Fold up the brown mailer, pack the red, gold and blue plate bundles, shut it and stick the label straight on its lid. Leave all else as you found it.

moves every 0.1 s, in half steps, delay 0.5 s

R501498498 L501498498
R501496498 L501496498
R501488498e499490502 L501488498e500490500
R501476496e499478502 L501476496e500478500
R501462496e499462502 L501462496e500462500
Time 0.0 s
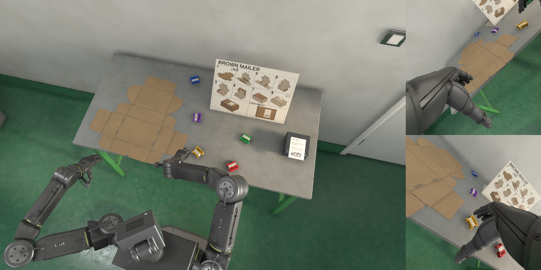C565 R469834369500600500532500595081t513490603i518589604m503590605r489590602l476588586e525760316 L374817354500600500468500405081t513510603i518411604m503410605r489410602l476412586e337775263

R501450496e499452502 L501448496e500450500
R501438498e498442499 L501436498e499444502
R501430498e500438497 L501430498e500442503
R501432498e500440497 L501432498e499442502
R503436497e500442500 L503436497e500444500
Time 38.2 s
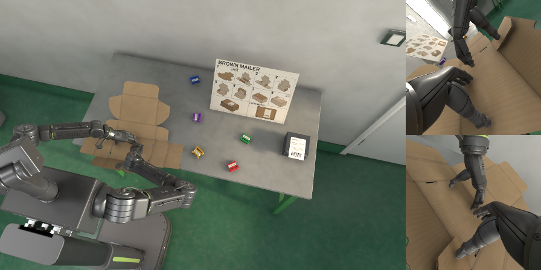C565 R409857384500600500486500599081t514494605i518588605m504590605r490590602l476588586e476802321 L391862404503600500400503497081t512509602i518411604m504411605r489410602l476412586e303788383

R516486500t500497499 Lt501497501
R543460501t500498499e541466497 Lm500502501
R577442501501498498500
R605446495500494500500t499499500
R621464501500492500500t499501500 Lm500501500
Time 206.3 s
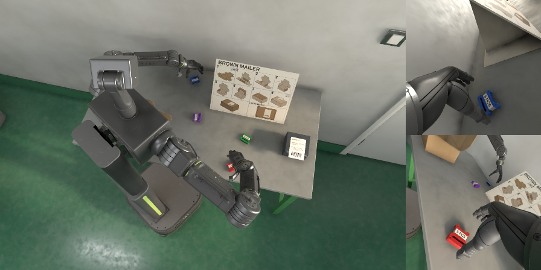C565 R533849370498600505460494592076t512495605i518583606m503585606r490584603l477583588e532754296 L483849505506600502405506470075t513505605i518417606m504417605r489416603l477418589e388788483

Rt500505500i500495500m500495500l500495501 L497518497t500495500i500504500m500505500r500504500l500505501
Rt500505500m500495500r500496500l500495500 Lt500495500i500504500m500505500r500504500l500505500
Rt500505500i500495500m500495500r500496500l500498499 Lt500495500i500504500m500505500r500504500l500504500
Rt500504500i500495500m500495500r500496500 Lt500495500i500504500m500505500r500504500l500504500
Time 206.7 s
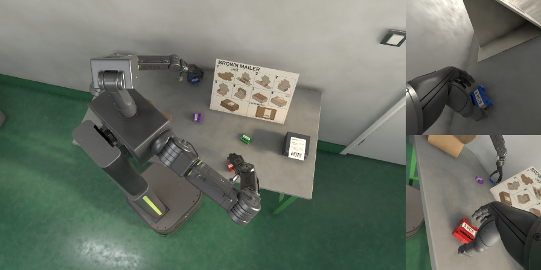C565 R534858370497600505460494591065t512501605i518577605m503580606r490580603l477578591e533761299 L484859505505600501404506472062t513498604i518422606m504424605r489420602l477423591e391791481

Rt500504500i500495500m500495500r500496500 Lt500496500i500504500m499505500r500504500l500504500
Rt500504500i500495500m500495500r500496500l499498499 Lt500496500i500504500m499505500r500505500l500504500
Rt500504500i500495500m500495500r500496500l500495500 Lt500496500i500505500m500505500r500505500l500504500
Rt500499500i500500499m500495500r500495500l500494500 Lt500496500i500505500m500505500r500505500l500504500
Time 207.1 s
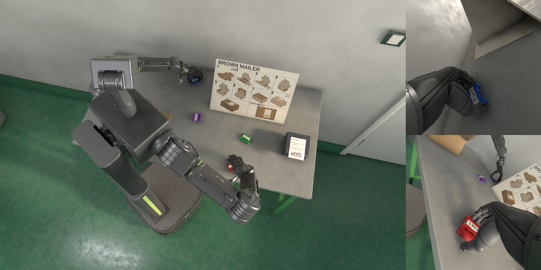C565 R534862369498600505460494591052t512508604i518572605m503573606r490575603l478569593e533764300 L484862505506600501404506472050t513491604i518427605m504430605r489426602l477430592e392793480

Rt500503500i500498500m500499500r500493500 Lt500501500i500500499m500505500r500505500l500504500
Rt501512498i500495499m500498499r500493500 Li500499500m500505500r500501500l500504500
Rt501521496i500490499m500497498r500498499 Lm500505500l500504500
Rt501523496i500490499m500496499r500497499 Lt500495500i500503500m501500500r500501500l500501500
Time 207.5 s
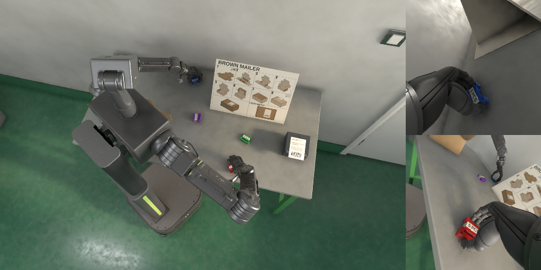C565 R534862369498600505460494591044t512511605i518567605m503568606r490570603l477567592e533764300 L484862505506600501404506472041t513487604i518431606m503436605r489431602l477435592e392793480

Rt500523496i500488499m500494499l500499500 Lt501486498i500508499m500501499r500502499
R497494500t500522496i500487498r500497499l500498500 L497494500t501478496i500511499m500503499r500503499
R497468500m501493499 L498472499t501478495i500510499m500505498r500503499
R499438502 L498444499t501478495i500512498m500507498l500501500
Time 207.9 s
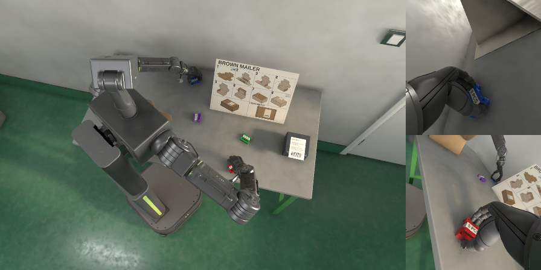C565 R534862369498600505460494591043t513511604i518566605m503566605r490566603l477564592e533764300 L484862505505600501404506472041t513489605i518431605m503440605r489434603l477439592e392793480

R501410506 L497420497
R501396514503504500500 L494408495i499513498
R501390530504510501500 L491398492501502498500l500501500
R506388546504518501500 L487392484501504496500
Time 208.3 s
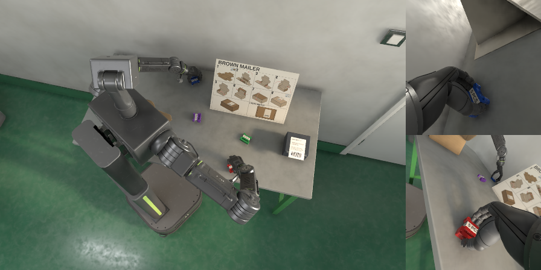C565 R533861370498600505460494591041t513513605i518566605m503566605r489567602l477562592e533763300 L484861505505600501404505472037t513486604i518433605m503440605r489434602l477440592e392793480

R507388560507522501500 L484390479501504493500
R509388567507524501500 L479386475502504491500
R510388570510526500500 L476386473502504491500
R510388570510526500500 L476384473502506491500e456446516
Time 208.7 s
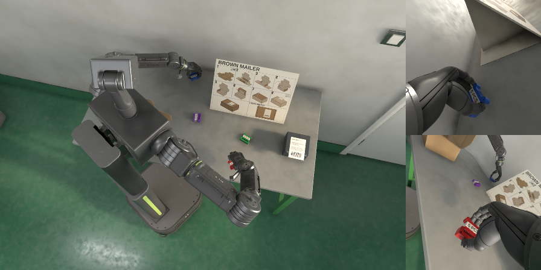C565 R534846372498600506461494592041t513512605i518566605m504566605r489567602l477562592e532754296 L483848505506600502404506472036t513486604i517434605m503440605r489434602l477441592e387788482

R508388572509526502500 L476384473501506493500
R510388573509526502500 L476384473501506493500
R510388573512528502500 L476384473500506490500t499478495r501503500
R511388571512528502500 L476386470500506490500
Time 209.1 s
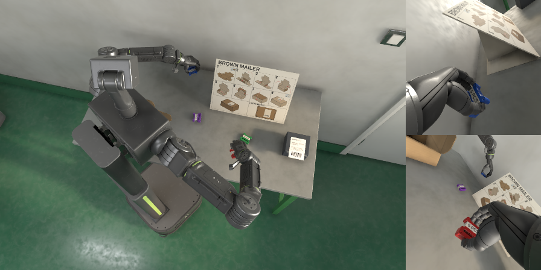C565 R536828382499600510473490596041t513512605i518566605m504566605r489567602l477562592e531748294 L481830501510599503404510474036t513486604i517434605m503440605r489434602l477441592e380781485

R510388570510528500500 L476384470500506490500
R510388570510526500500 L476386470501506493500
R511388571510526500500e534516544 L476384473502504491500
R511388571510526500500 L476386473502504491500
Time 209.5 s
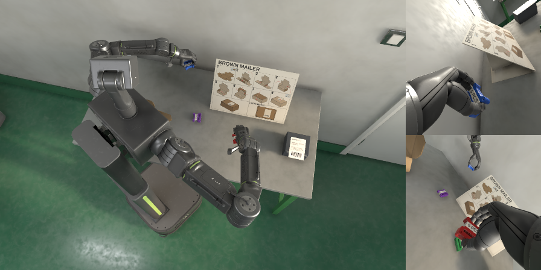C565 R538811394500599514487486598041t513512605i518566605m504566605r489567602l477562592e532747295 L478812497514599503404515477036t513486604i517434605m503440605r489434602l477441592e374773487

R511388571510528500500 L476384473502504491500
R509392567509526502500t499522495m500494499r501497500 L478390474501506493500
R505420548507520501500 L482420480
R501454527
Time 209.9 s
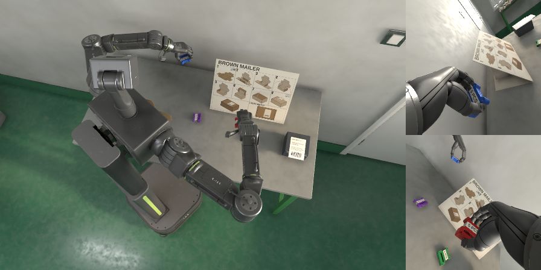C565 R540793405502598519501481598041t513512605i518566605m504566605r489567602l477562592e535750300 L474794493519598504404520480036t512486604i517434605m503440605r490434602l477441592e369765487

hold
R499492502
hold
L497496497501500498500
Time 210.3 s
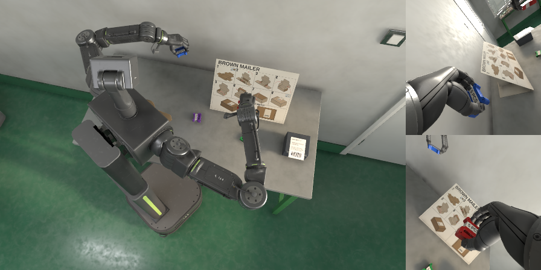C565 R541777416504597523515477596041t512513604i518566605m504566605r490567602l477562592e541752310 L471777489523597504404524483036t512486604i517434605m503440605r490434602l477441592e366759488

hold
L498498499
hold
hold
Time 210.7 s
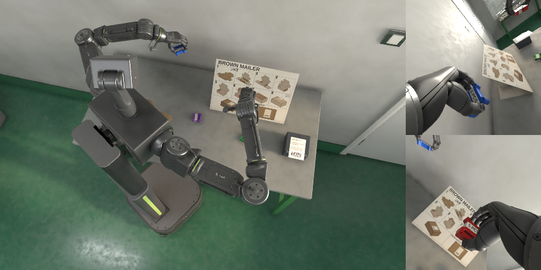C565 R542775418504597524517476595041t512513604i518566605m504566605r490567602l477562592e542752311 L471775488523597504404524483036t512486604i517434605m503440605r490434602l477441592e366759488

Rt502522496r500497500
R498500496
hold
hold
hold
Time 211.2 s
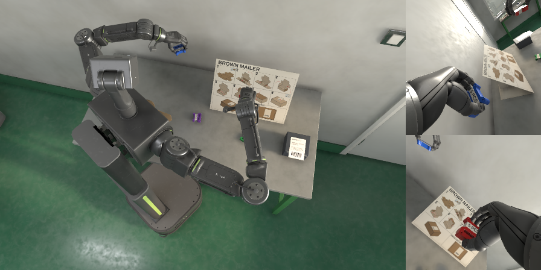C565 R542775418505597524517476595041t512513604i518566605m504566605r490567602l477562592e542752311 L471775488524597504404524483036t512486604i517434605m503440605r490434602l477441592e366759488

hold
B497500503
B489500511
B478500522
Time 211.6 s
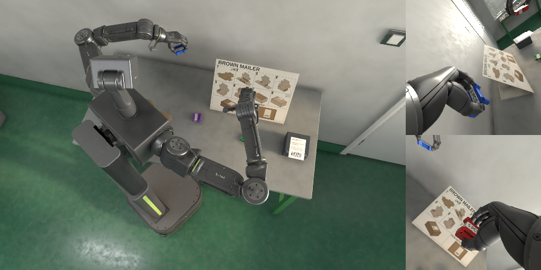C565 R542775417505597524517476596041t512512605i518566605m504566605r490567602l477562592e542752311 L471775488524597504404524483036t512486604i517434605m503440605r490434602l477441592e366759488

B466500534
B456500544
B447499552
B441499558
R501500498 B437498563
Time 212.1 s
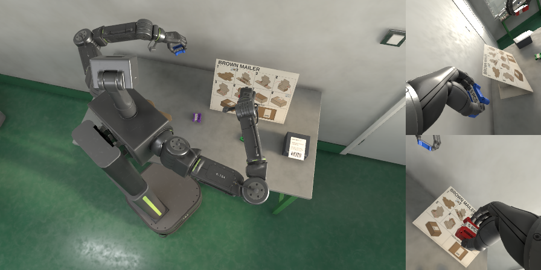C565 R540775418504597524516476596041t512512605i518566605m504566605r490567602l477562592e541752311 L469775488524597504405524482036t512486604i517434605m503440605r490434602l477441592e363758486

Lt501478495i501512499r499503500 B435498566
B435498566
L501498496 B438498563
B442498558
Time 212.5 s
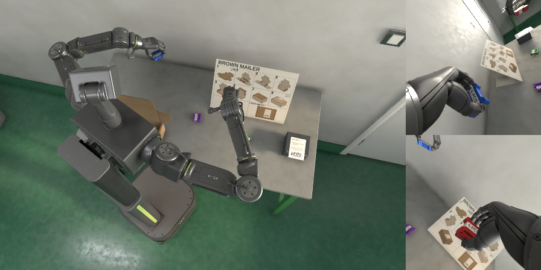C565 R520775419501597524504476597041t513512605i518566605m504566605r490567602l477562592e535752313 L440775479523597508408525470036t512486604i517434605m503440605r490434602l477441592e336758464

B448499551
B457499543
B468500533
B479500522
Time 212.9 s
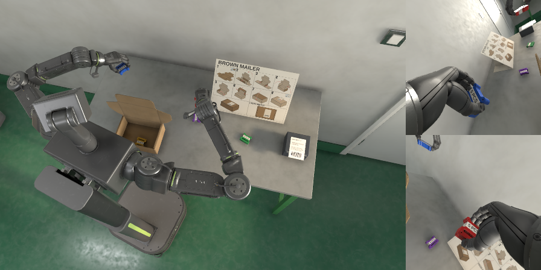C565 R490775416497597524485476596041t513512605i518566605m504566605r490567602l477562592e526752315 L400775459521597512415525453036t512486604i518434606m503440605r489434602l477441592e301758424

B490500510
hold
hold
hold
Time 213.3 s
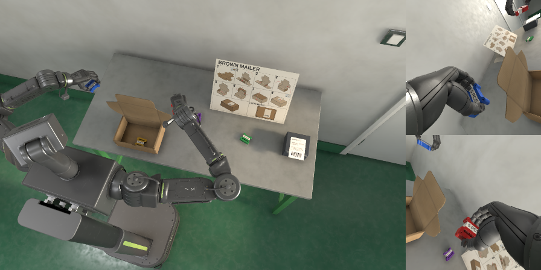C565 R465774407493597523469476592041t513512605i518566605m504566605r490567602l477562592e517752315 L369775435519597516424525439036t512486604i518434606m503440605r489434602l477441592e277759382

hold
hold
R474532500498496499500 L520532485497498503500
R454570509494494498500 L544570481496494505500
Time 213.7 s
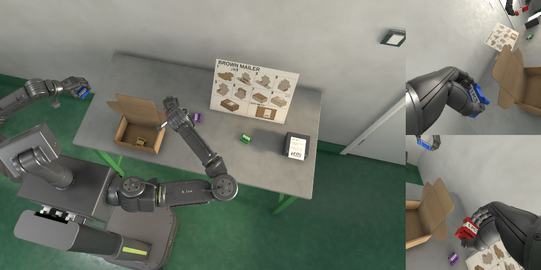C565 R462775406492597523466476591041t513512605i518566605m504566605r490567602l477562592e516752315 L365775431519597516426525437036t512486604i518434606m503440605r489434602l477441592e275759378

R436602515491490495500 L560602477492492506500
R429612514490490497500 L566612474492492506500
R424614510491488495500 L568614468494492508500
R421612508491490495500 L568612465494492508500
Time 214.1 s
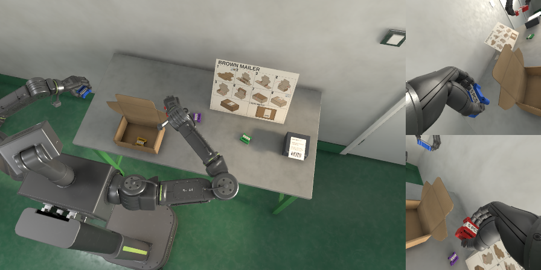C565 R462775406492597523466476591041t513512605i518566605m504566605r490567602l477562592e516752315 L365775431518597516426524437036t512486604i518434606m503440605r489434602l477441592e275758378

R421612508491490495500 L568612465494490508500
R421612511491488495500 L568614468494490508500
R423614512491488495500 L569614469492492509500
R423614512491488495500e450564557 L569614469492492509500
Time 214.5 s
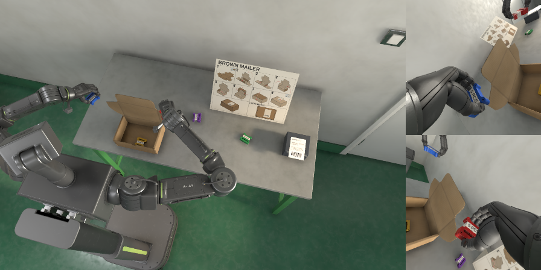C565 R453790409493598518461481590041t513512605i518566605m504566605r490567602l477562592e514761324 L374790428514598513428519433036t512486604i518434606m503440605r489434602l477441592e282769383

R426616509491490495500e448562553 L568616468492492506500t502478495i499512498m500507498r501504499
R430616510491490495500 L562618468493492505500
R444622506493492496500 L547622474496494505500e555560483
R459626505 L534626481496496505500
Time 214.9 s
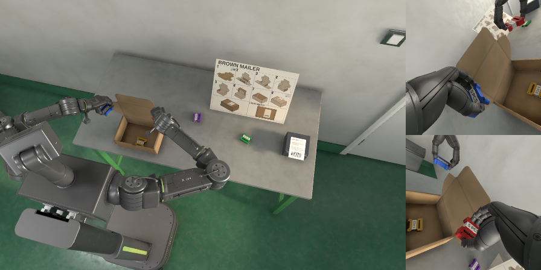C565 R440808410494599512455487589041t513512605i518566605m504566605r490567602l477562592e507772334 L385809423510599510431513429036t512486604i518434606m503440605r489434602l477441592e293782386

R476632501 L519630487
R488630498 L509628492
R495612496 L502612494
R500590497 L498590496
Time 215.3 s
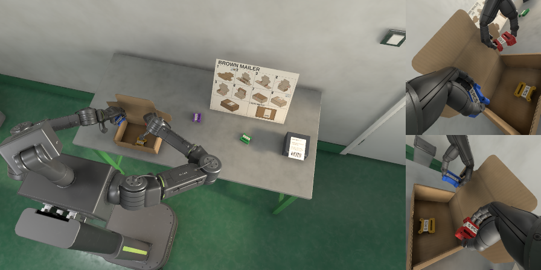C565 R430825412496600507451492587041t513512605i518566605m504566605r490567602l477562592e501780340 L394825420506600506433508426036t513486604i518434606m503440605r489434602l477441592e302792385

R500568497 L497568497
R501552498 L497552500
R501534498 L498534499
hold
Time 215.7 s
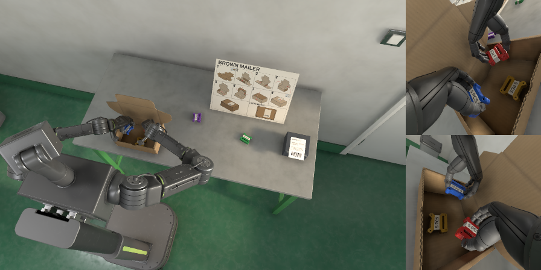C565 R425848413497600505449495586041t513512605i518566605m504566605r490567602l477562592e493791342 L399848417503600504435505425036t513486605i518434606m503441605r489434602l477441592e308801380

hold
Lt500478495m501507498r501502500
hold
hold
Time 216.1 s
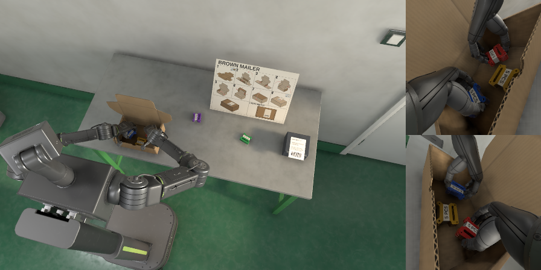C565 R425858413497600505449494586041t513512605i518566605m504566605r490567602l477562592e490795341 L398859417503600504434505425036t513486605i518434606m503441605r489434602l477441592e310803377

hold
hold
hold
hold
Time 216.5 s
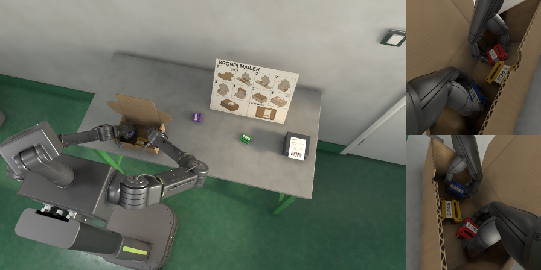C565 R425861413497600505449494586041t513512605i518566605m504566605r490567602l477562592e489796340 L398861417503600504434505425036t513486605i518434606m503441605r489434602l477441592e310804377

R500498500t501511498i499493499m500497499r500498500 Lt500489498i500506499m500504499r500502500
Rt501500500i500499500m500499500r500499500 Lt501500500i500501500m500501500r500501500
Rt500499500i500501500m500501500r500501500l500501500 Lt500501500i500499500m500499500r500499500l500499500
Rt499499500i500502500m500502500r500502500l500502500 Lt500501500i500498500m500498500r500498500l500498500
Rt499499500i500503500m500503500r500504500l500503500 Lt500501500i500497500m500497500r500497500l500497500
Rt500498500i500503500m500503500r500504500l500504500 Lt500502500i500497500m500497500r500496500l500496500
Rt500492500i500508500m500508500r500508500l500512500 Lt499507500i500492500m500489500r500492500l500487500
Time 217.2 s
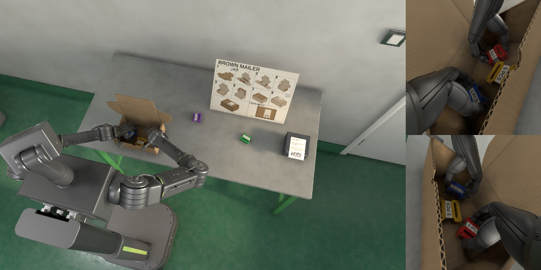C565 R425861413497600505449494586041t513512605i518566605m504566605r490567602l477562592e489796340 L398861417503600504434505425037t513486604i518434606m504440605r490434602l477441592e310804377

Rt500491500i500509500m500509500r500509500l500512499 Lt499511500i500489500m500485500r500488500l500483498
Rm500507500r500506500 Lt499509500i500492500r500492500
Rt500497500l500504499 Lt500505500i500498500r500497500
Rl500502500
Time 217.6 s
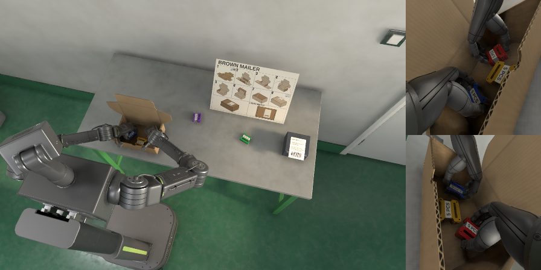C565 R425861413497600505449494586046t512510605i518568605m504569605r490570602l477564592e489795341 L398861417503600504434505425042t514489605i518431606m504438605r490432602l477439592e310804377

hold
R500478497l500501500 L498476499
R500440497 L498434499e488478521
R500404497500498500500 L498394499503502500500e480466530
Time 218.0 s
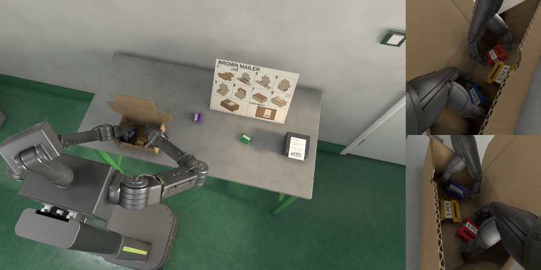C565 R425861413497600505449494586063t512502605i518577605m504577606r490578603l477576591e489795341 L398861417503600504434505425062t513498605i518421606m503425606r490421602l476424591e310804377

R498384496 L497370497504506498500e478456536
R505386488504490498500 L491372495508516499500
R510404472508476496500 L484390494515530497500
R519430458515462494500 L478414492523544498500
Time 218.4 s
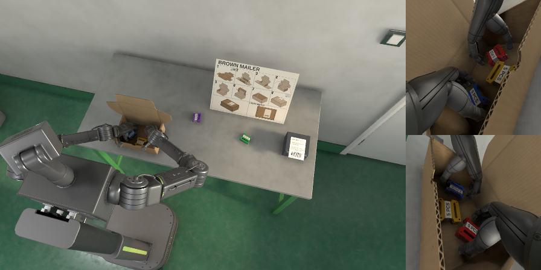C565 R425859413497600505449494586064t512501605i518578605m503578606r490578603l477578591e490794341 L398859417504600504434505425064t513499605i518422606m503423605r490422602l476422590e309803378

R523456449518454494500 L474436491527552496500
R523476447521450494500 L471450492528554497500
R525486448521450494500 L471460494527556496500
R526492449521450494500 L471462497527556496500
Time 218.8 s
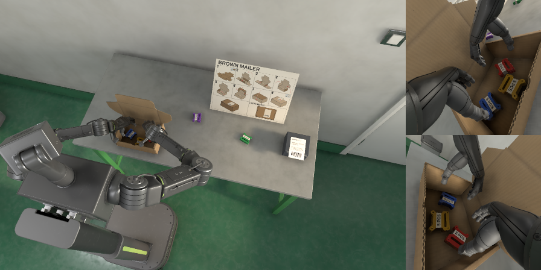C565 R425844413497600506447494585064t512501605i518578605m503578606r490578603l477578591e494789341 L398843418504600506432507427064t513499605i518422606m503423605r490422602l476422590e306798382

R528492453522450495500e537438474 L472466500527556496500
R527490458522448495500e534434481 L473464501527556496500
R526488462519448495500e529436487 L473466504525558498500
R527484468519448495500 L475466508524558496500
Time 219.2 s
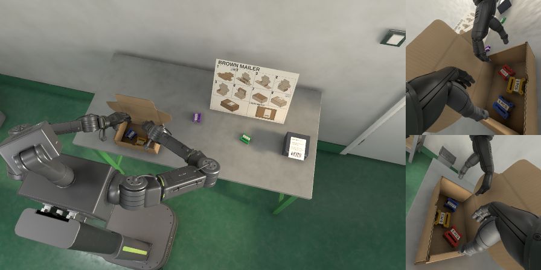C565 R429835405498599516427488567064t512501605i518578605m504578606r490578603l477578591e504779335 L394830417509598520414518451064t513499605i518422606m504423605r490422602l477422590e295787383

R529482474519448495500 L474466512523558498500
R530478483519448495500 L475466518523558498500
R528474492519448495500 L475468524521556499500
R527468502519448495500 L477468528521556499500
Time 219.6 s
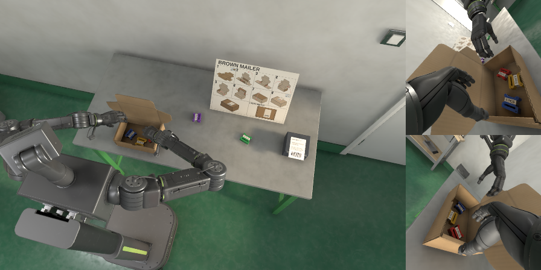C565 R433834398495596527411484543064t512501605i518578605m504578606r490578603l477578591e510770331 L390824417519594529404524483064t513499605i518422606m504423605r490422602l477421590e287776384

R525462513520446498500 L482466529518558500500
R527454530518446497500 L485466531518562500500
R526444550517446498500 L486466533516564500500e526508522
R525436570517448498500 L487468538514564501500e534502531
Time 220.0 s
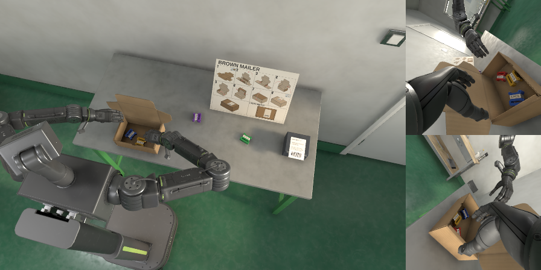C565 R437831395490594534403484518064t512501605i518578605m504578606r490578603l477578591e512764329 L387820418528590533404525514064t513499605i518422606m504423605r490422602l477421590e284766387

R523430586514450499500 L489470542513562503500
R522426593511454499500 L489472548513562506500
R521424597511456499500e457486599 L491472555512562507500
R518434582508464499500 L493478546509552508500
